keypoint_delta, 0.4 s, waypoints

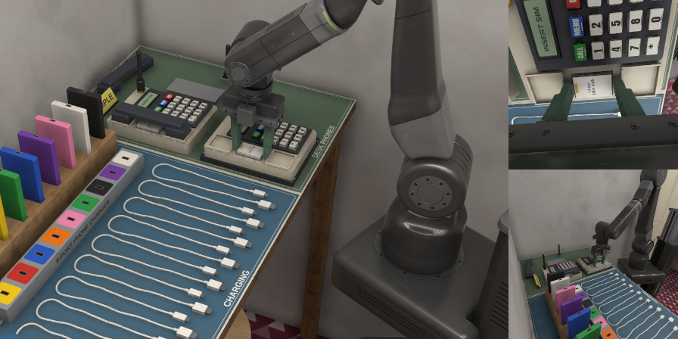R 27 964 1274, 0 100 0, 92 0 -39, 54. Base. Camera 1013, 2 63 78, 100 -3 0

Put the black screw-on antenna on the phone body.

R487435571520500488480500518 B500500500
